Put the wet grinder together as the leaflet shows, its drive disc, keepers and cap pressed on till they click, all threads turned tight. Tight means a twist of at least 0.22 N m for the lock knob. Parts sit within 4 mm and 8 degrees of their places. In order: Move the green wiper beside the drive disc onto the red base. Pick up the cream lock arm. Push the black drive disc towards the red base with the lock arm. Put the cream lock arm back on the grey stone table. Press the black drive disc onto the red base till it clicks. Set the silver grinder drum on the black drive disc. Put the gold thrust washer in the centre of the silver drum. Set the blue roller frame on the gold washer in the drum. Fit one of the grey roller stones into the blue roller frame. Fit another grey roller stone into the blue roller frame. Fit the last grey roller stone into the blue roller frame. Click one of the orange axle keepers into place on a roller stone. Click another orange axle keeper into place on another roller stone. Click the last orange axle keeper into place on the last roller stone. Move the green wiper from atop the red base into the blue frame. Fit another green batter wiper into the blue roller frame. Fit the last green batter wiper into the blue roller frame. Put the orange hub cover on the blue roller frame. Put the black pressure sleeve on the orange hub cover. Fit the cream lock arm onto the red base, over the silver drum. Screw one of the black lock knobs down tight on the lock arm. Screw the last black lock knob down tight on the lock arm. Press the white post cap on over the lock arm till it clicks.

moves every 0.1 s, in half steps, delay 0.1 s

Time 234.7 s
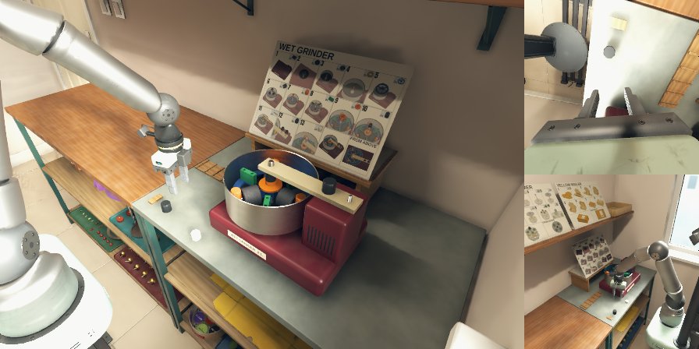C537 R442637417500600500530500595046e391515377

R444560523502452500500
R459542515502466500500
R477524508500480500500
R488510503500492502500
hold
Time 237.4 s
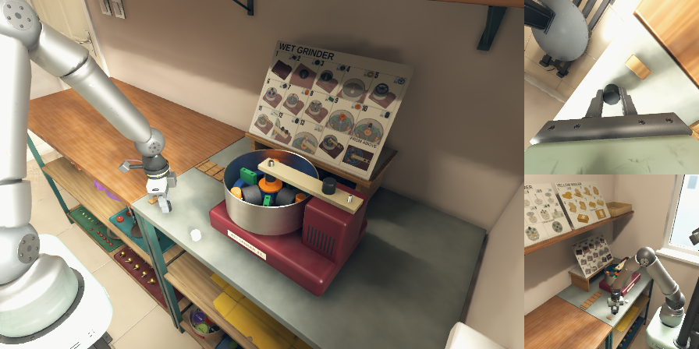C537 R429660422500600500490500599029e394524391

R500462500500494500500e482480473
R498436500500480500500e478468454
R500414500500466500500e484458431
R506394498500458500500e493452414
R512384495500452500500e502454405
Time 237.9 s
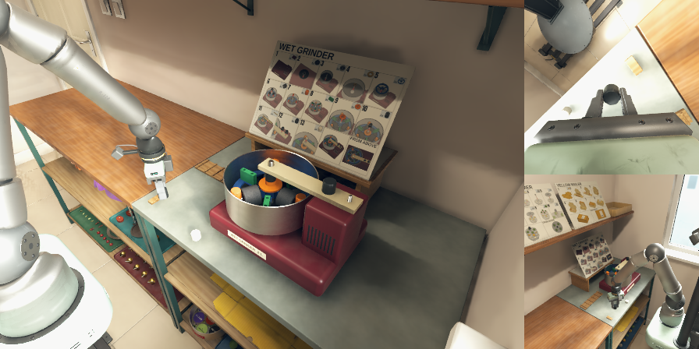C537 R429644422500600500471500596029e391517380

R531386487500448500500e513464411
R551394480498448500500
R562398475498450500500
R568402472498450500500
R574408468498448500500
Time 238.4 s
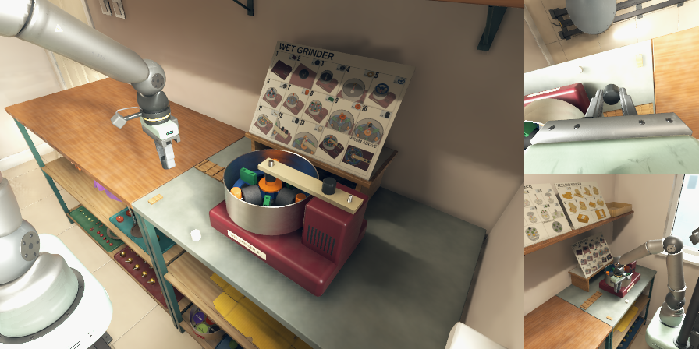C537 R441613417500600500430500571029e394508357

R579416463500448500500
R587426459500448500500
R595440454500448498500
R600456450500446498500
R604468445500442500500
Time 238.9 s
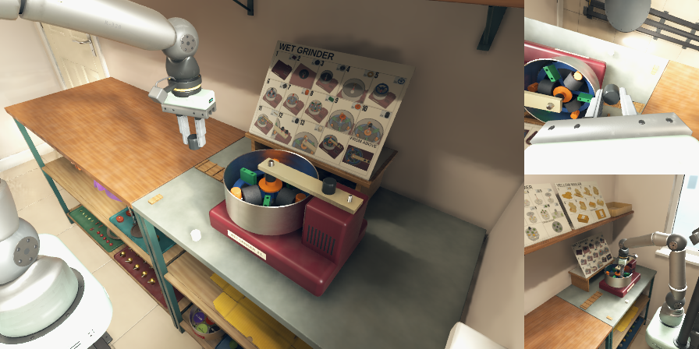C537 R462594407500600500406500533029e398506349

R608480443498444500500
R608490441498446498500
R606496441500448498500
R606498441500450498500e559524539
R607500439500448498500e569530536
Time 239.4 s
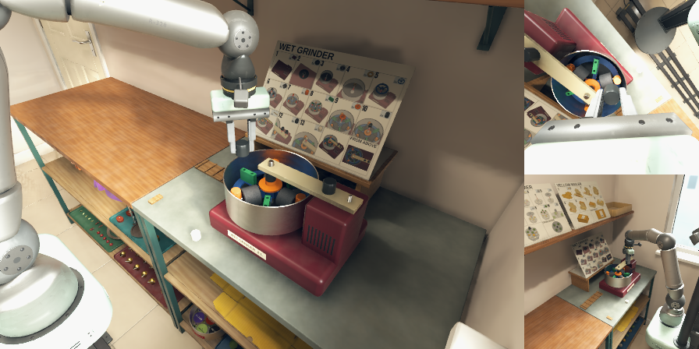C537 R494589390500600500403500477029e409510359

R608502441500448500500
R610506443500446500500
R610510449500442498500
R605516459502442498500
R598524470502446498500
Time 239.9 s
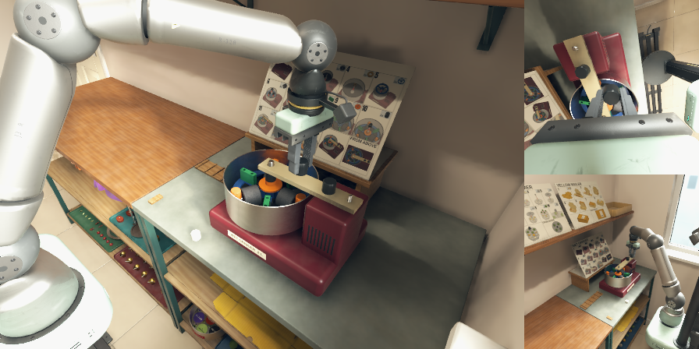C537 R524590374500600500428499431029e433521365

R589534489500454498500
R577538504500462498500
R553534512500472498500
R531524513500482498500
R513512511
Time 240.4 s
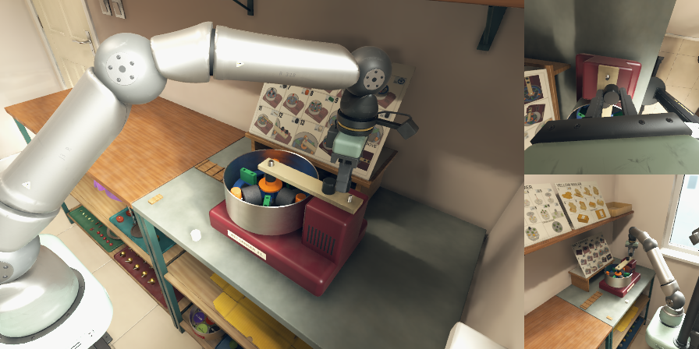C537 R545599373500600500457500410029e454536364

R504504504500498500500
hold
hold
hold
R510504495
R519510490502500500500
